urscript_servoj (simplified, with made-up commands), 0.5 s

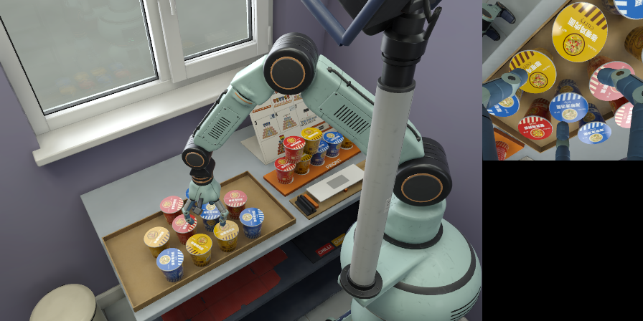R joints -42 44 98 -6 35 26, 392 350 147, 1 -1 -100, 94 35 1, 91, tips 0 -54 147, 47 27 147, -46 27 147. Torso joints 322. Base. Camera -333 659 1014, 65 -39 -65, -55 -84 -4
servoj([-0.7255, 0.7644, 1.7103, -0.0997, 0.6177, 0.4476])
rq_move(91)
set_thumb([0.000, -0.054, 0.147])
set_index([0.047, 0.027, 0.147])
set_middle([-0.046, 0.027, 0.147])
set_torso([0.322])
set_base([0.000, 0.000, 0.0000])

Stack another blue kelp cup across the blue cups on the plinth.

servoj([-0.9117, 0.9645, 1.3693, -0.0887, 0.7599, 0.4912])
set_middle([-0.047, 0.027, 0.147])
